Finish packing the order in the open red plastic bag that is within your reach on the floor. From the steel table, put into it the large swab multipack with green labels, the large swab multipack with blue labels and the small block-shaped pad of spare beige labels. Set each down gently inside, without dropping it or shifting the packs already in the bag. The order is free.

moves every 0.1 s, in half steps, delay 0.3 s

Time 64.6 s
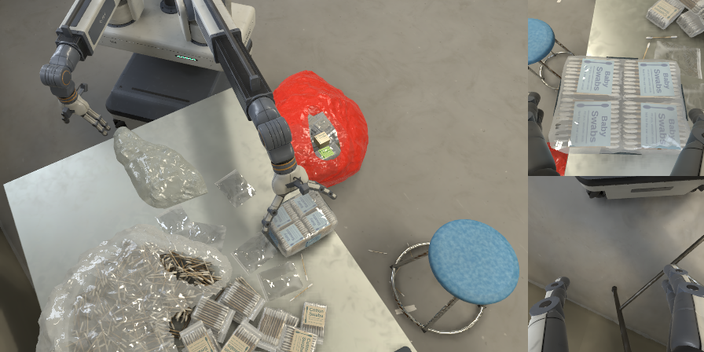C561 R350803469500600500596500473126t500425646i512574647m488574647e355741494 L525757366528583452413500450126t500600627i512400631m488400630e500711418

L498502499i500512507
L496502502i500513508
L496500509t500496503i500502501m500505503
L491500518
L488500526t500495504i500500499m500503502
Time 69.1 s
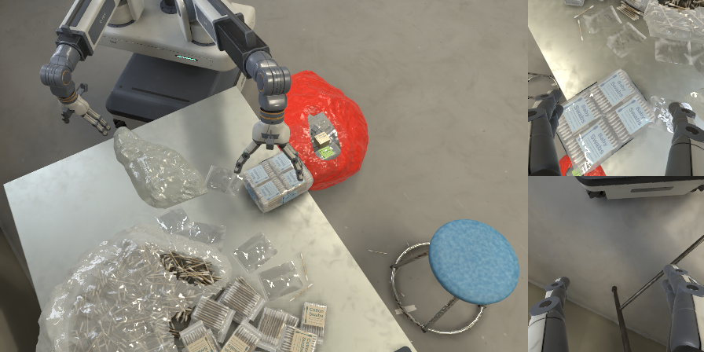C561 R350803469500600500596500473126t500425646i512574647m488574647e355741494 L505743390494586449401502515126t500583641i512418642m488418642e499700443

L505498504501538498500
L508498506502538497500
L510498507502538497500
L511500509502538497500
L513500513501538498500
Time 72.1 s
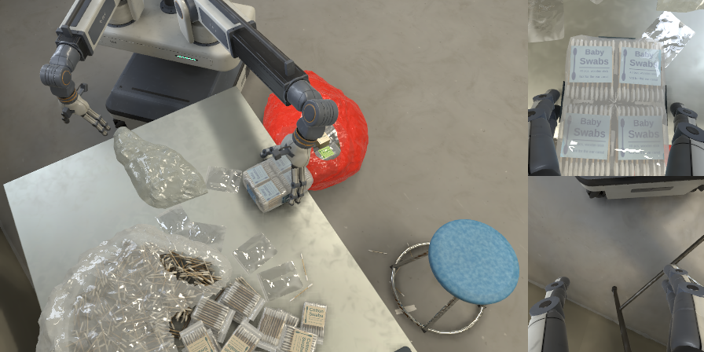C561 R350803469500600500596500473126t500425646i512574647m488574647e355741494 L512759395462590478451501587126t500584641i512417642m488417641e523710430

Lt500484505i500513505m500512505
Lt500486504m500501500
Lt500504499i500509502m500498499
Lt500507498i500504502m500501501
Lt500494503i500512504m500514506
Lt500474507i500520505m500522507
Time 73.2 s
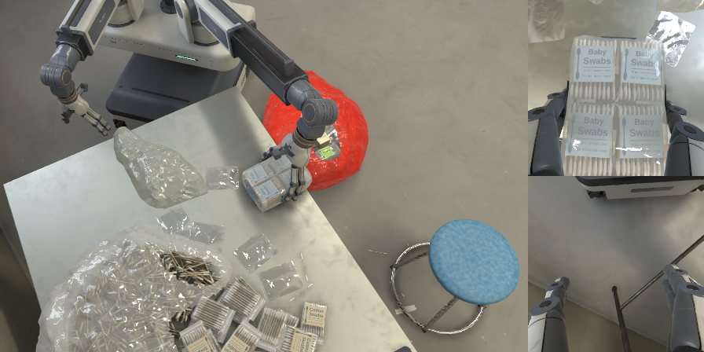C561 R350803469500600500596500473126t500425646i512574647m488574647e355741494 L512758395462590478451501587119t500569646i512435648m488431647e523710430

hold
Lt500475499i500529499m500517501
Lt500476498i500529498m500517500
Lt500476497i500530497m500518499
Lt500475496i500531497m500518499
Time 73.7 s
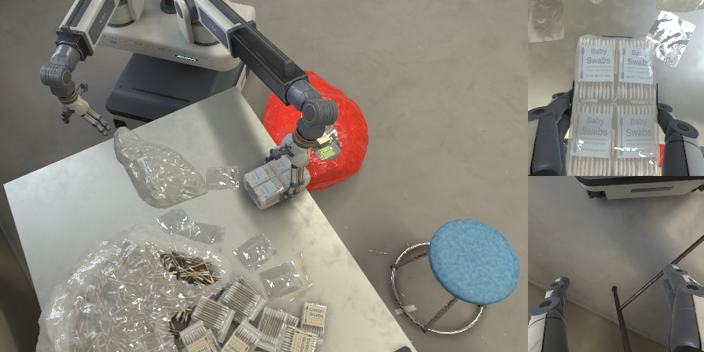C561 R350803469500600500596500473126t500425646i512574647m488574647e355741494 L512759395462590478451501587095t500555650i512443648m488442650e523710430

Lt500473495i500531496m500518498
Lt500471495i500531496m500518498
hold
Lt500478498i500525498m500513499
Lt500486499i500519499m500507499
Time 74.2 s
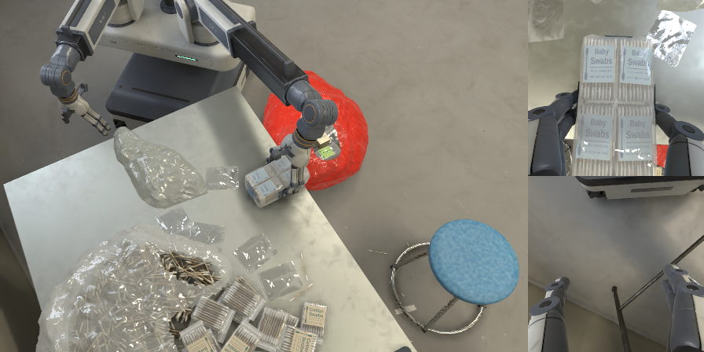C561 R350803469500600500596500473126t500425646i512574647m488574647e355741494 L512759395462590478451501587083t500550647i512450647m488450648e523710430

Lt500493500i500514500m500501500
Lt500498500i500510500m500497499
Lt500501500i500507500m500496499
Lt500501500i500506500m500496499
Lt500502500i500504500m500498500
L500492500t500502500i500502500m500498501
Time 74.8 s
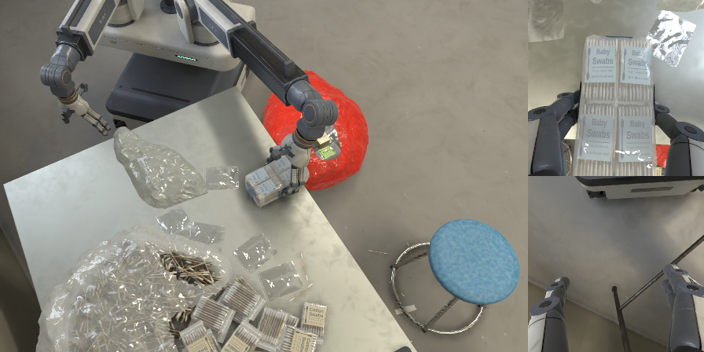C561 R350803469500600500596500473126t500425646i512574647m488574647e355741494 L512759395462590478451500587082t500551646i512452647m488451647e523710430

L500486500
L500478503t500499500m500499500
L502468507497500500500t500494500i500505500m500502500
L506462515t500488500i500508500m500506500
L517464531t500482500i500513499m500510500
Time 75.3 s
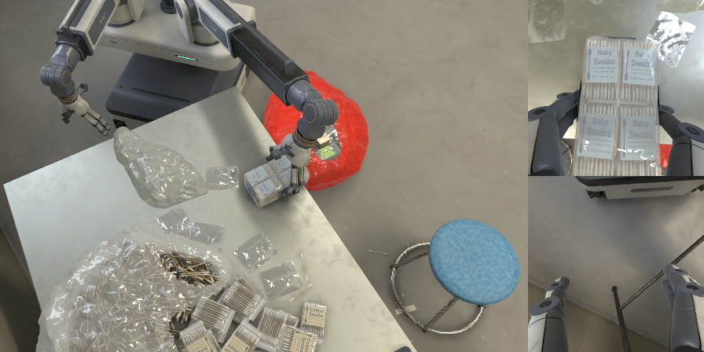C561 R350803469500600500596500473126t500425646i512574647m488574647e355741494 L512758395462590478451500587091t500557646i512451647m488446647e523709430

L530472553498498499500t500482500i500515499m500510500
L543482576498494499500t500481500i500518499m500512500
L550492589499488502500t500482500
L557498594500480503500t500484500i500517500m500510500
L558498595499472502500t500487500i500515500m500508500
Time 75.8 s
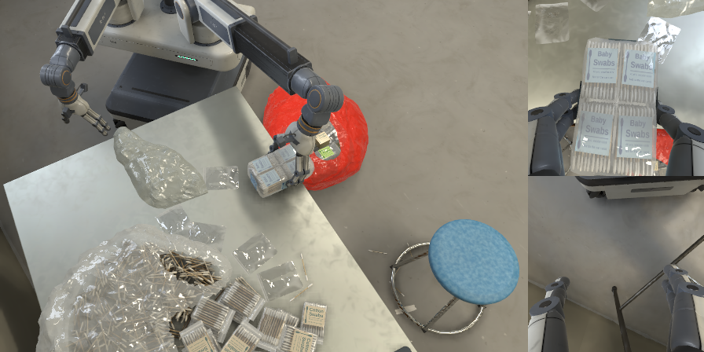C561 R350803469500600500596500473126t500425646i512574647m488574647e355741494 L515751401463590477450502587090t500556646i512448646m488448647e526703436

L555498595499466502500t500489500i500513500m500506500
L554502594499462502500t500491500i500511500m500504500
L551506595499462502500t500493500i500509500m500502500
L548512595499462502500t500494500i500508500m500501500
L542518593499462502500t500495500i500507500
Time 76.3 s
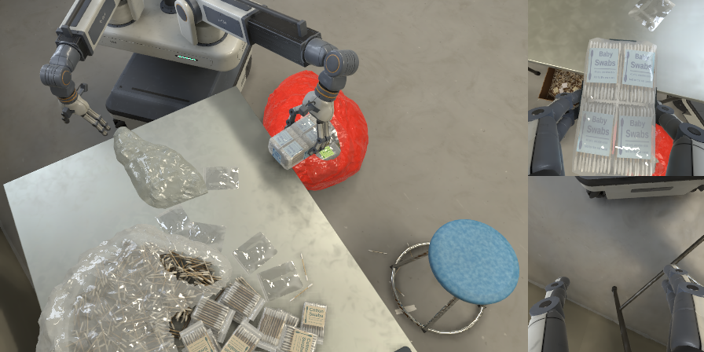C561 R350803469500600500596500473126t500425646i512574647m488574647e355741494 L529751424467589468434502575087t500555646i512451646m488450647e535704462

L539526590499462502500t500496501m500501501
L535534590499462502500i500507500
L532542587499460502500
L528552582499462502500t500491501i500508500m500503500
L526562575497462500500t500487501i500510500m500505500
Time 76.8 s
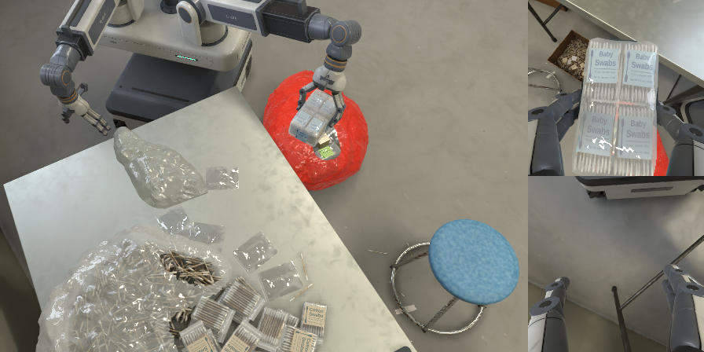C561 R350803469500600500596500473126t500425646i512574647m488574647e355741494 L542755448478588457412502548090t500557645i512450646m488448647e537710489

L525570569497462500500t500484501i500512500m500506500
L524578564497462500500
L525586557497462500500i500513500m500507500
L526592548497462500500i500514500
L527596541498462499500
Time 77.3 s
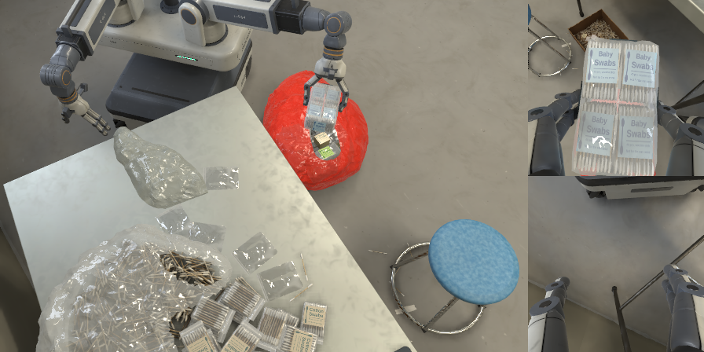C561 R350803469500600500596500473126t500425646i512574647m488574647e355741494 L550771468493586450401501515091t500557645i512449646m488448647e533723510

L526598535500466500500
L521600531500470500500t500488500i500513500
L516600525498476499500
L508592519498484499500t500489500i500512500
L503578512t500490501m500505501
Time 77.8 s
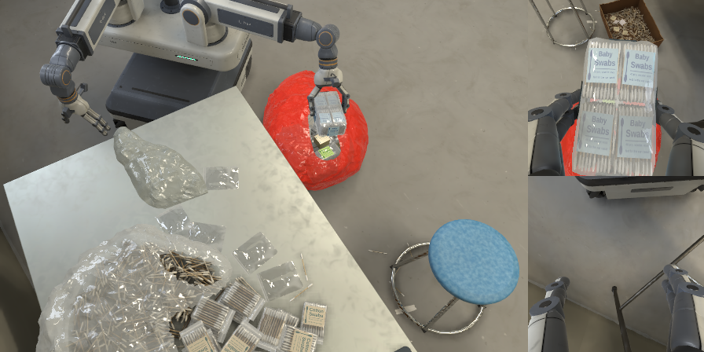C561 R350803469500600500596500473126t500425646i512574647m488574647e355741494 L558795479509585448402500482089t500555646i512450646m488449647e529744521

L500554507t500491501i500511500
L498532503
L498512503t500490500i500510500
L499500502t500489500i500511500m500505500
L500496500500498500500t500488500i500512500m500506500
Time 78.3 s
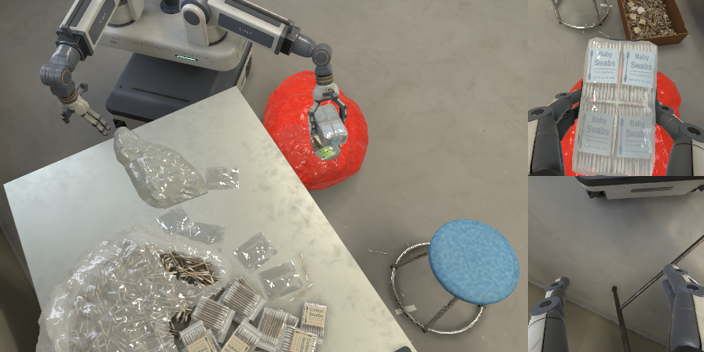C561 R350803469500600500596500473126t500425646i512574647m488574647e355741494 L560818484516584449405500470089t500555646i512450646m488449647e528761524

hold
Lt500490500
L499498502i500511500m500505500
L499506502t500491501
L499518502502500501500i500510500m500504500
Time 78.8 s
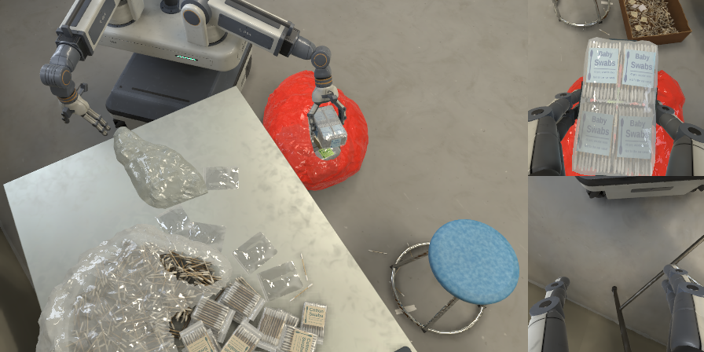C561 R350803469500600500596500473126t500425646i512574647m488574647e355741494 L560820484516585449405500469089t500555645i512450646m488449647e528763524

L499536502503498500500t500492501
L500548503504496501500
L500556503t500489500
L499556504504498501500
L498554506508498503500
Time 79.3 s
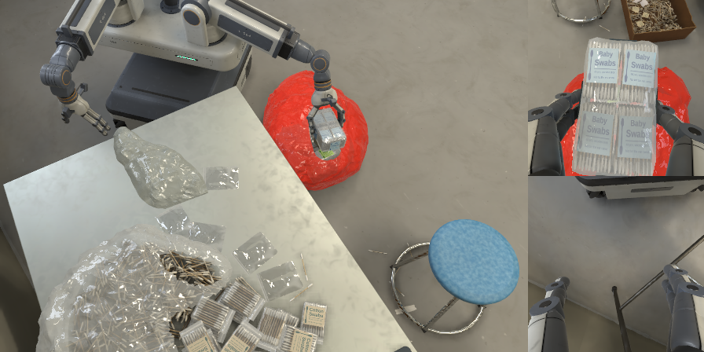C561 R350803469500600500596500473126t500425646i512574647m488574647e355741494 L560826484517585450405500469090t500556645i512450646m488449647e528766524

L495546506512498504500t500491501
L495536506512498504500
L495528506514498505500
L496520505512500504500t500489501
L498514503510500503500
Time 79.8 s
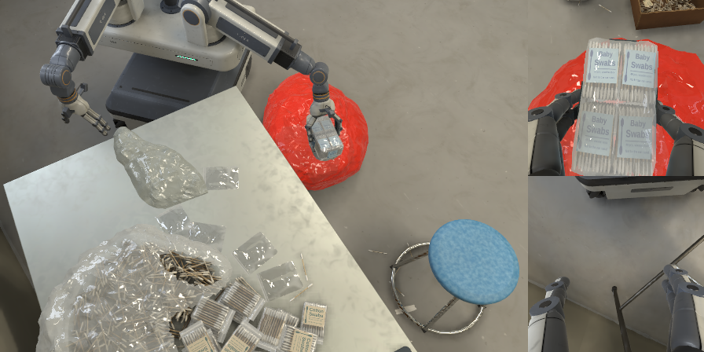C561 R350803469500600500596500473126t500425646i512574647m488574647e355741494 L560840485515589457406500467090t500556645i512450646m488449647e529776522

L498508503506500502500
L499504502504500501500
hold
Li500511500m500506501
hold
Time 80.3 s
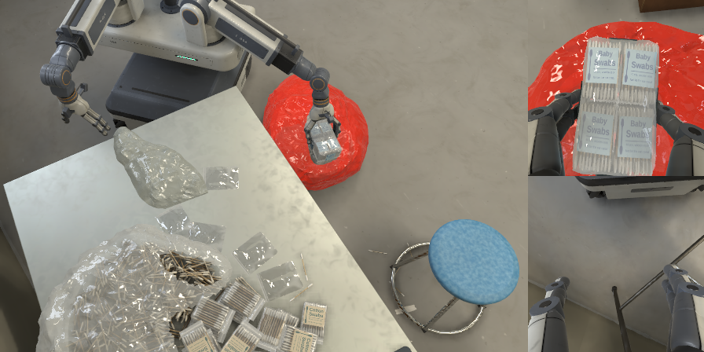C561 R350803469500600500596500473126t500425646i512574647m488574647e355741494 L559845487513592464406500466090t500556645i512449646m488448647e530779518

hold
Lt500488500i500512500m500507500
Lt500487500
Lt500486500i500513500
Lt500488501
Lt500490501i500512500
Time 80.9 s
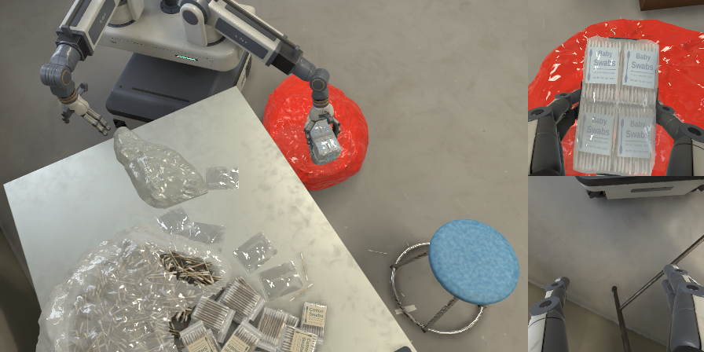C561 R350803469500600500596500473126t500425646i512574647m488574647e355741494 L559845487513593465406501466090t500556646i512450646m488449648e530779518

L500502500i500511500m500506501
L500504500t500494500i500507500m500503500
Lt500498500i500501500m500501500
Lt500501500i500499500m500499500
Lt500502500i500497500m500497500
Lt500503500i500497500m500496500
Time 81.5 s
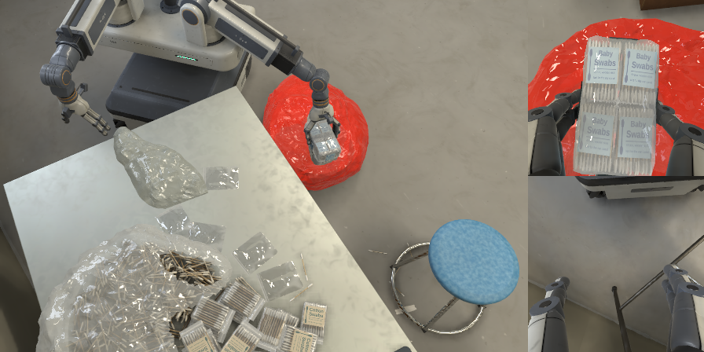C561 R350803469500600500596500473126t500425646i512574647m488574647e355741494 L559846487513593465406501466090t500556645i512450646m488449647e530780518

Lt500504500i500493500m500495500
Lt500511500i500485500m500487500
L500498500t500517499i500480500m500480498
Lt500517498i500482499m500482498
Lt500509499
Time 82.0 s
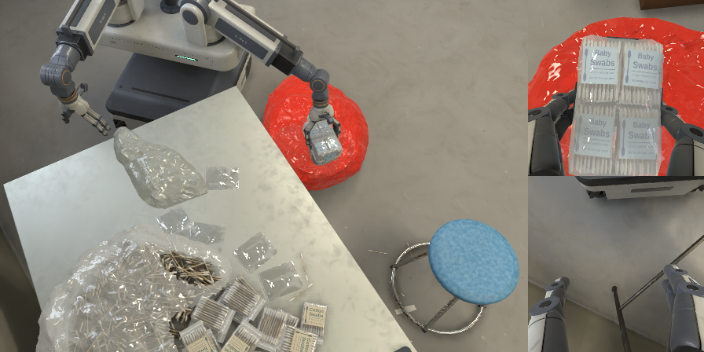C561 R350803469500600500596500473126t500425646i512574647m488574647e355741494 L559846487513593465406500466101t500561645i512443646m488443647e530780518

Lt500503499i500497499m500496499
hold
Lt500499500
hold
hold
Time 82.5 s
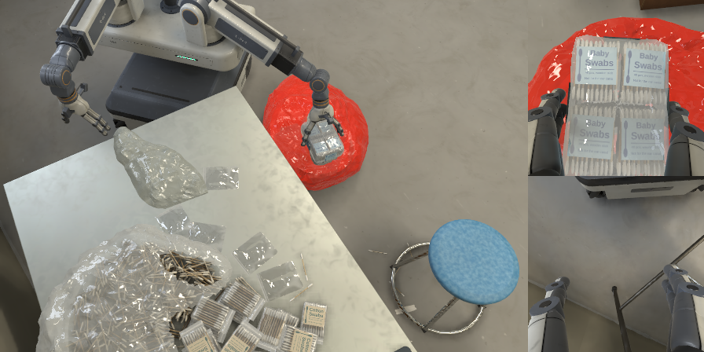C561 R350803469500600500596500473126t500425646i512574647m488574647e355741494 L559846486513593465406500466126t500579644i512423645m488423645e531780518

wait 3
L500496500
L500492500t500499501
L500486500
L500476500
L500466500t500499500
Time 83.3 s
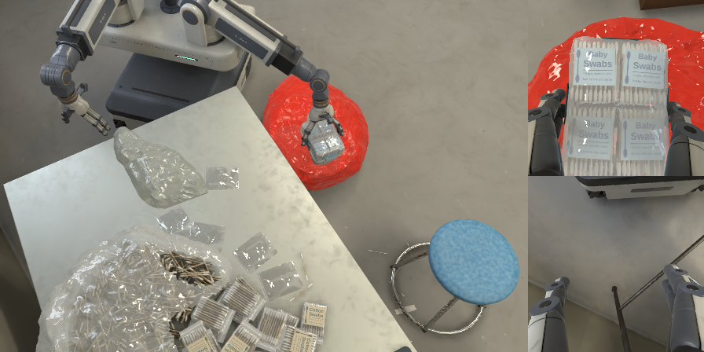C561 R350803469500600500596500473126t500425646i512574647m488574647e355741494 L559846486513593465406500466126t500579643i512424645m488423645e531780518

L500456500
L502448501
L504438498
L505430496
L506420495
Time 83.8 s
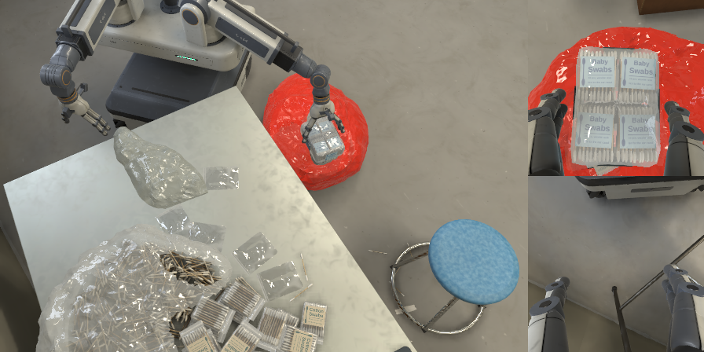C561 R350803469500600500596500473126t500425646i512574647m488574647e355741494 L559840486513593465406500466126t500578644i512424645m488423645e530775518

L508416496
L508420496
L508432496
L505450496
L504470498
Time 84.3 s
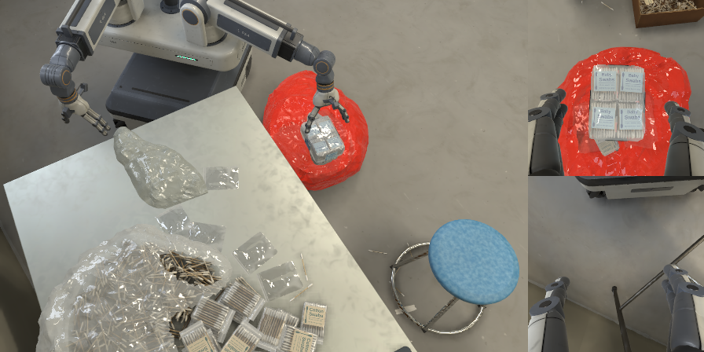C561 R350803469500600500596500473126t500425646i512574647m488574647e355741494 L560821486513593465406500466126t500578644i512424645m488423645e531760518

L500486500
L500494500
hold
hold
L497510500t500503499i500497499m500498499
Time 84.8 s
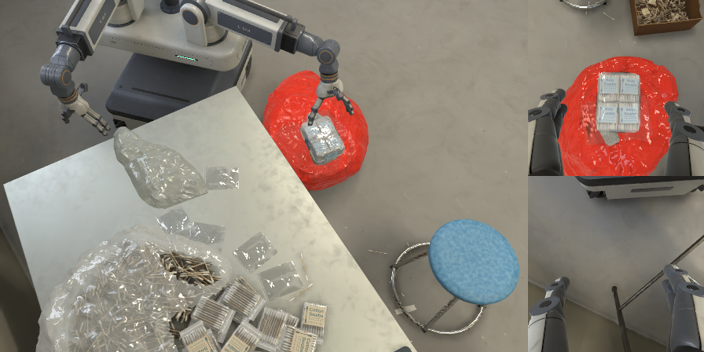C561 R350803469500600500596500473126t500425646i512574647m488574647e355741494 L562810485513593465406500466126t500578644i512424645m488423645e532752517

L496524502
L493546502t500502499
L490564503m500499499
L489574501498498499500
L489576501
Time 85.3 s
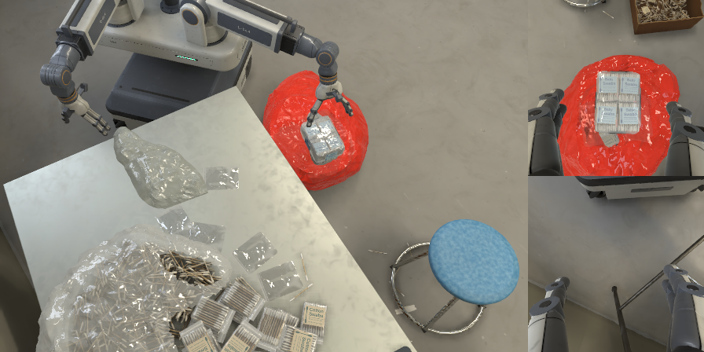C561 R350803469500600500596500473126t500425646i512574647m488574647e355741494 L561814485513593465406500466126t500580643i512421644m488422645e531753517

L490570503
L493560502
L497550500
L500544500
L500540500
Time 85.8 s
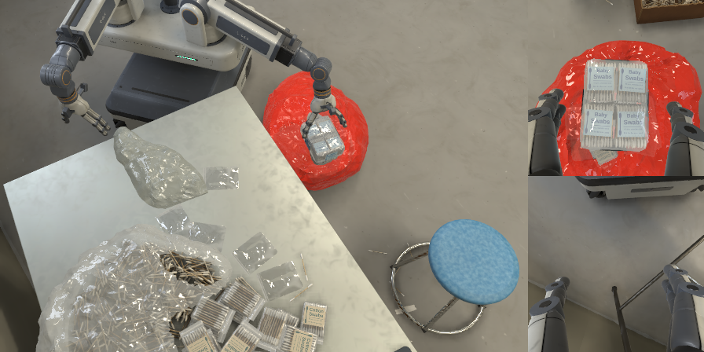C561 R350803469500600500596500473126t500425646i512574647m488574647e355741494 L559833486513593464406500465126t500580643i512421644m488421644e529768518

L499536502
L499526502
L500516500
L500506500
hold
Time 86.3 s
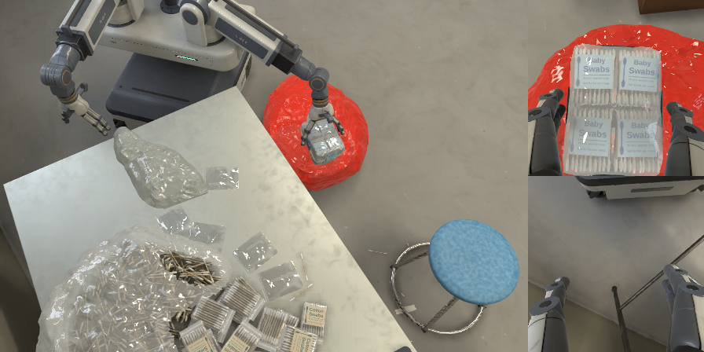C561 R350803469500600500596500473126t500425646i512574647m488574647e355741494 L559844486513592464406500465126t500580643i512421644m488421644e530778518

hold
Lt500494503i500507502m500499500
Lt500486503i500515502
Li500513502
Lt500501500i500501501m500503502
Lt500496503i500506504m500515506
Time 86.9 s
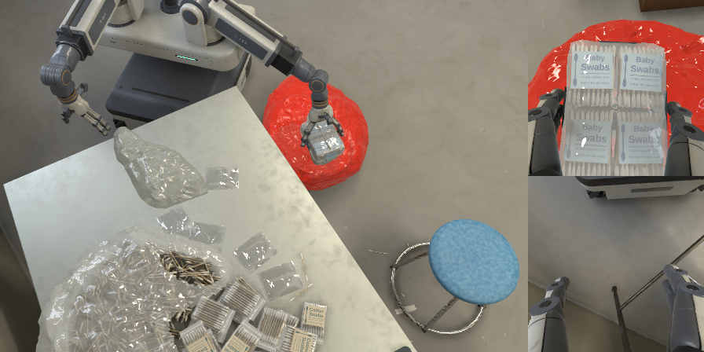C561 R350803469500600500596500473126t500425646i512574647m488574647e355741494 L559846486513593465406500465126t500578644i512424645m488420643e530780517

Lt500482506i500517506m500525508
Lt500468507i500527506m500527507
Lt500469506i500524504m500521505
Lt500467504i500527501m500522505
Lt500472503i500526501
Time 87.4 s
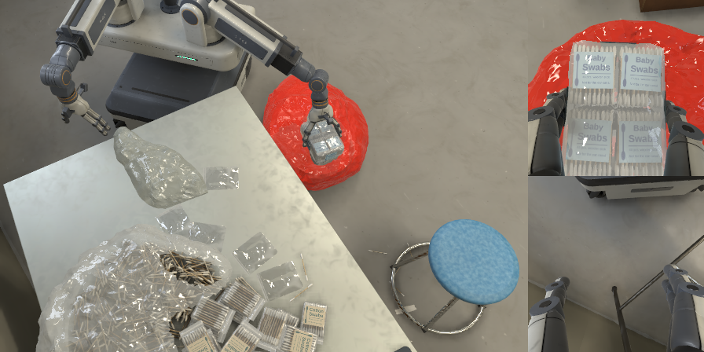C561 R350803469500600500596500473126t500425646i512574647m488574647e355741494 L559846486514593465406500465123t500571646i512433648m488428647e530780517

Lm500517504
hold
Lt500475498i500526499m500516501
Lt500476498i500526499m500516500
Lt500476497i500527498m500516499
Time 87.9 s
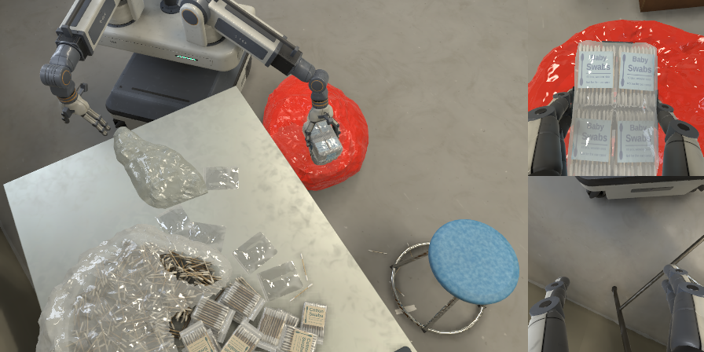C561 R350803469500600500596500473126t500425646i512574647m488574647e355741494 L559846486514593465406500465097t500556650i512442649m488441650e530780517

Lt500474496i500528497m500517498
Lt500473496i500528497m500517498
Lt500472495i500529496m500518498
Lt500471495i500529496m500518498
Lt500474496i500527497m500515499
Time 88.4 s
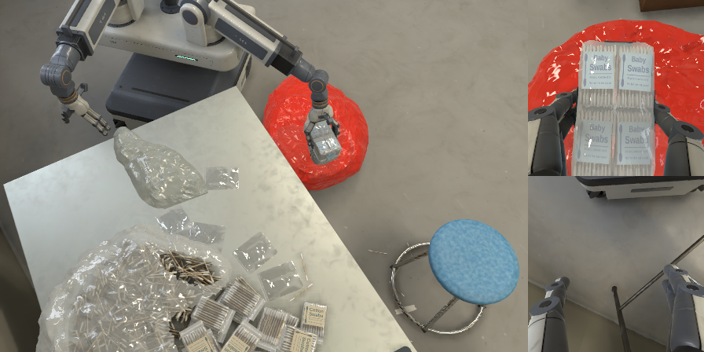C561 R350803469500600500596500473126t500425646i512574647m488574647e355741494 L559846486514593465406500465085t500551648i512448648m488448649e530780517

Lt500479498i500520499m500510499
Lt500487499i500514499m500505499
Lt500494500i500509500m500500499
Lt500498500i500506500m500497499
Lt500500499i500505500m500496500
Lt500501500i500503500m500496500
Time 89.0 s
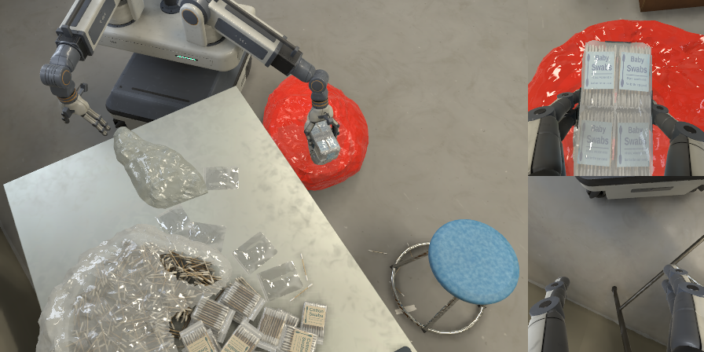C561 R350803469500600500596500473126t500425646i512574647m488574647e355741494 L559846486513593464406500465080t500548646i512451647m488451647e530780517

Lt500502500i500502500
Lm500498500
Lt500499500m500499500
Lt500496500i500504500m500502500
Lt500491500i500508500m500505500
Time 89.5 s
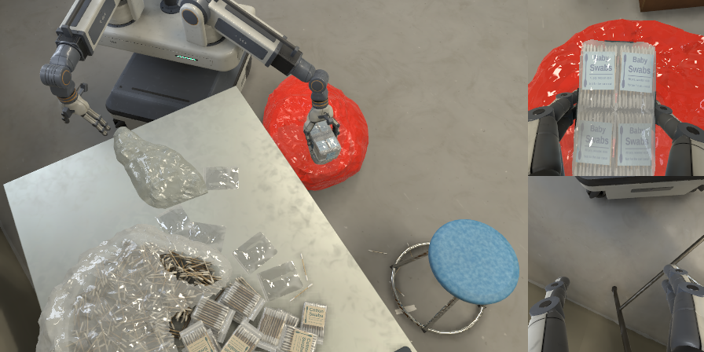C561 R350803469500600500596500473126t500425646i512574647m488574647e355741494 L559846486514593465406500465088t500553646i512450647m488446647e530780517

L500494500496500499500t500486500i500512500m500509501
L501488498490502497500t500485500i500513500m500509501
L504482498484504495500t500483500i500516500m500512501
L506478495480504493500t500482499i500517499m500513500
L509476489479504491500t500481499i500518499
L509476482480506493500m500510500
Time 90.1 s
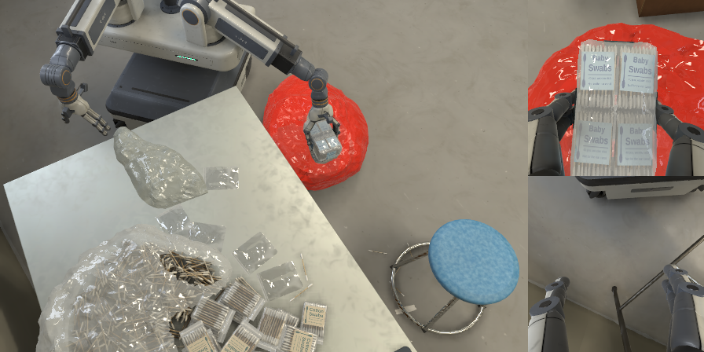C561 R350803469500600500596500473126t500425646i512574647m488574647e355741494 L559845485514591460406500466089t500554646i512449647m488446647e529780519

L511478479482506494500t500484500i500517500m500508500
L513478477484504495500t500486500i500514500m500507500
L513480477486504495500t500488500i500513500m500505500
L510482480490502497500t500490500i500511500m500504500
L507486485492502497500t500492500i500510500m500502500
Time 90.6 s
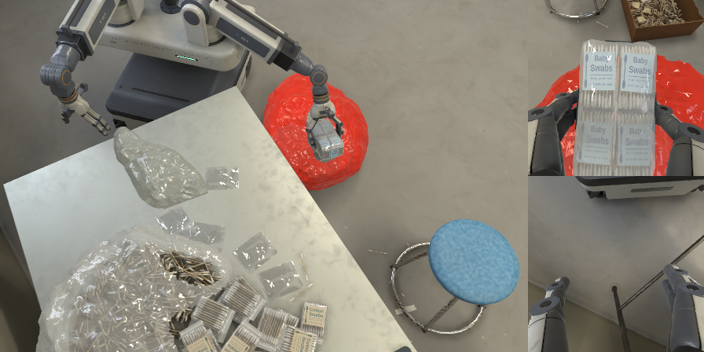C561 R350803469500600500596500473126t500425646i512574647m488574647e355741494 L561839481517582445404500470086t500552645i512449647m488449647e529780523

L504490491t500493500i500509500
Lm500501500
Lt500493500i500508500
hold
Li500509500
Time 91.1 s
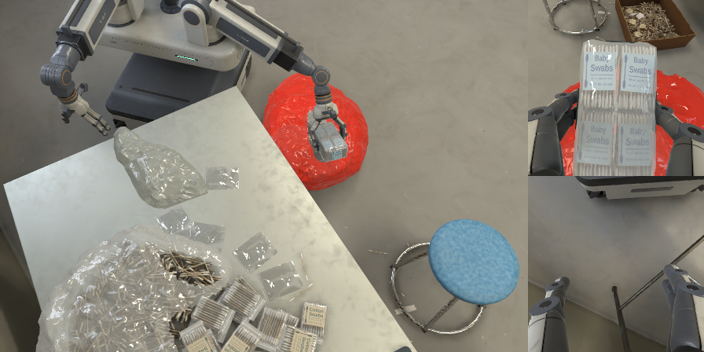C561 R350803469500600500596500473126t500425646i512574647m488574647e355741494 L564836477518577439404501472088t500554645i512449647m488448647e531780523

R500496500 L500496500t500492501i500510501m500503501
R500490500e498492499 L500488500t500490501i500511501m500504501e500492500
R500480500e498480499 L500478500t500489501i500512500m500505501e500480500
R499468502e498468499 L499466502t500486500i500515499m500508500e500468500
R499456502e500458500 L499456502t500482500i500518499m500511500e499460502
R500448500e498452499 L499446502e499452502
R500450500e498454499 L500446500i500517500m500509501e500452500
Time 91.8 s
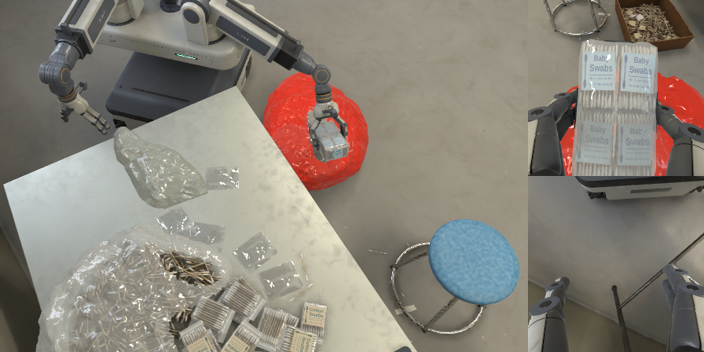C561 R350800469500600500596500473126t500425646i512574647m488574647e355739494 L564834477518577439404501472090t500554645i512448647m488447647e531778523

R500460500e498462499 L500458500t500484500i500516500e500462500
R499464502e498466499 L500464500e502466501
R500464500e498464499 L500462500t500486500i500514500m500507500e502464501
R500460500e498462499 L500456500t500487500m500506500e500458500
R500456500e498456499 L500452500t500489500i500512500m500505500e500456500
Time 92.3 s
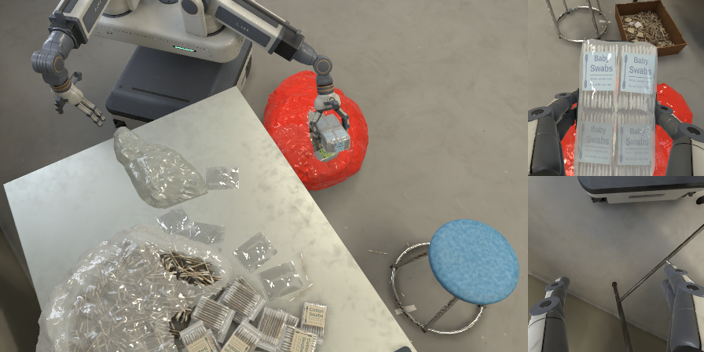C561 R350788469500600500596500473126t500425646i512574647m488574647e355729494 L563822477518577439404501472087t500553646i512449646m488449648e531767523

R499454502e498456499 L499452502m500504500e500454500
R499456502e498458499 L499456502t500490500i500511500e500458500
R498460499e498460499 L500458500t500491500m500503500e502462501
R500462500e498464499 L500460500i500510500e502462501
R500462500e500462500 L500460500e500462500
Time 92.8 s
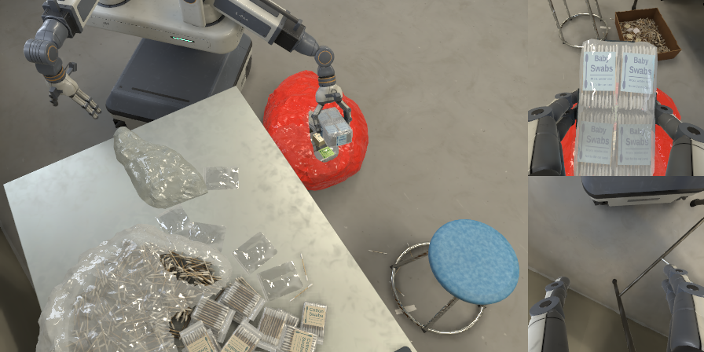C561 R350778469500600500596500473126t500425646i512574647m488574647e355718494 L563812477518577439404501472087t500553646i512449646m488449647e531756523

R499456502e500458500 L499454502t500491500m500503500e499456502
R500454500e498454499 L500450500t500492500e500454500
R499454502e500454500 L500450500e500454500
R500452500e500454500 L500452500i500510500m500503500e500454500
R499450502e498452499 L499450502e499454502
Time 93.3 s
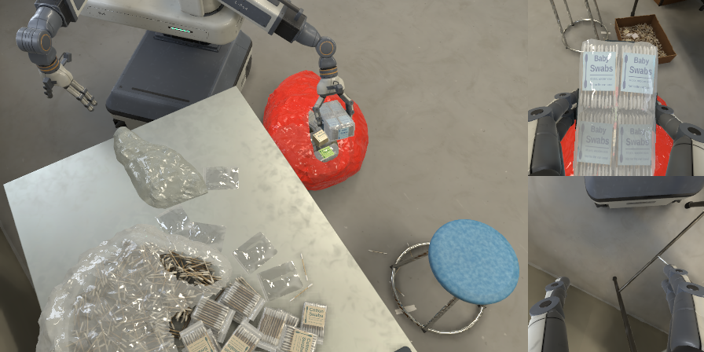C561 R350767469500600500596500473126t500425646i512574647m488574647e355708494 L563801477518577439404501472088t500554645i512449646m488448647e531746523

R500456500e500458500 L499454502e499458502
R500466500e500466500 L499464502t500489500i500511500m500504500e502466501
R500478500e498476499 L500476500e502476501
Lt500489501
R499496502 Lm500505501
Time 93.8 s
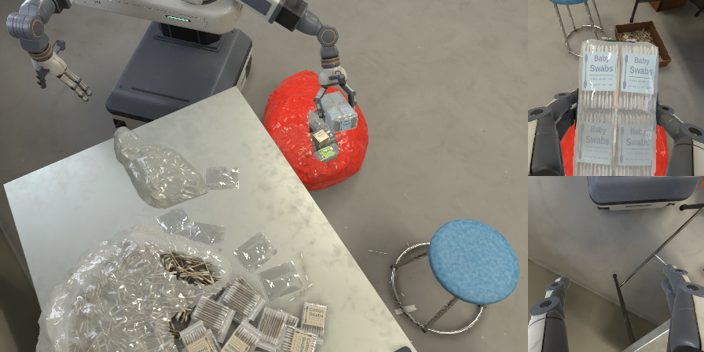C561 R350756469500600500596500473126t500425646i512574647m488574647e355696494 L563790477518577439404501472089t500554645i512449646m488448647e531734523

hold
Lt500488500i500512500
Lt500487500i500513500m500507500
L497492500t500485500i500515500m500508500
L496482499500502500500
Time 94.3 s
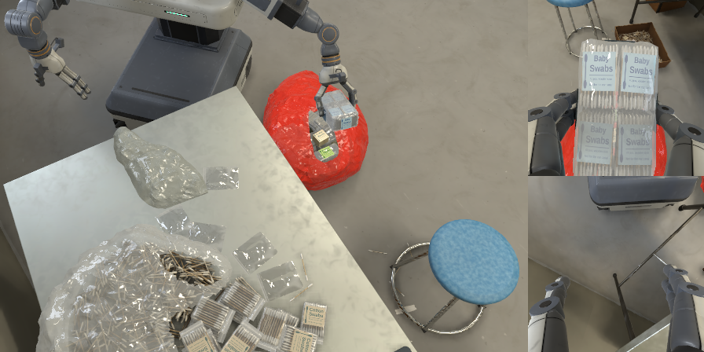C561 R350754469500600500596500473126t500425646i512574647m488574647e355693494 L564788477518577439404501472089t500554645i512448646m488448647e531732523

L491468498500506500500t500486500
L482444494502512501500t500487500i500514500m500506500
L472422491504518501500
L461408488506524502500t500489500i500513500m500505500
L452402484506530502500i500512500
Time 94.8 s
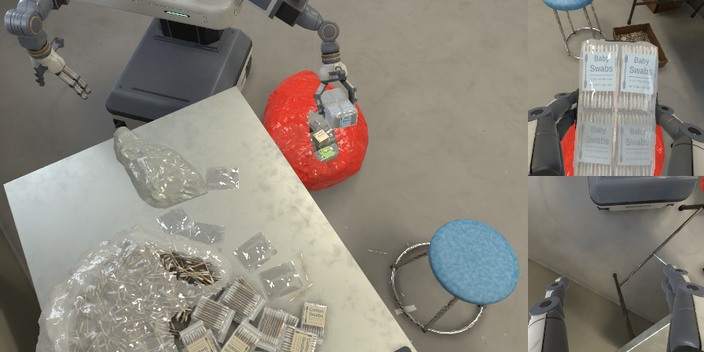C561 R350754469500600500596500473126t500425646i512574647m488574647e355693494 L562784476516577439403501475088t500554645i512449646m488449647e531729523

L444402477507534500500t500490500m500504500
L439408474507538500500i500511500
L436416471507538500500t500491500
L433422466508538499500
L430430464508538499500
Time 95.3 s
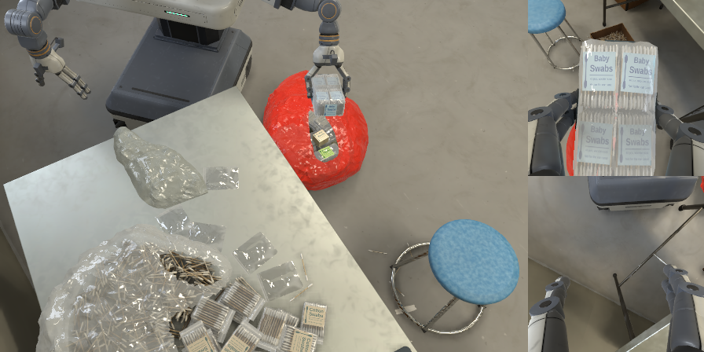C561 R350754469500600500596500473126t500425646i512574647m488574647e355693494 L550761472501581442400501500088t500554645i512449646m488448647e528710519

L426440461508538499500i500510500m500503500
L424452462508538499500
L424462462507538498500
L424472464507538498500
L423480466507538498500
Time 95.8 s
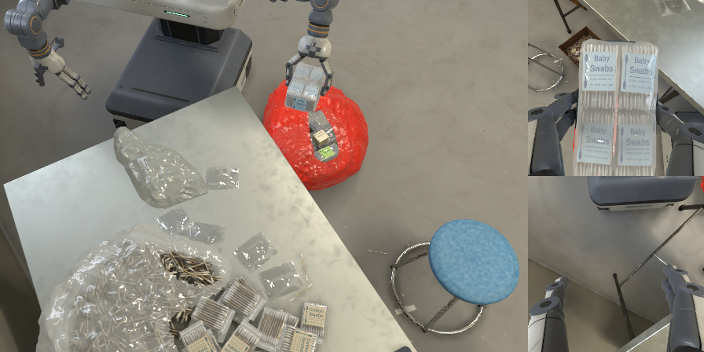C561 R350754469500600500596500473126t500425646i512574647m488574647e355693494 L531744463483586451406501533089t500554645i512449646m488448647e522694509

L420490469506540495500
L421496472506540495500t500490501i500512501m500505501
L421504475506538495500
L424510477505536496500
L425520480504536495500t500486501i500514500m500507501
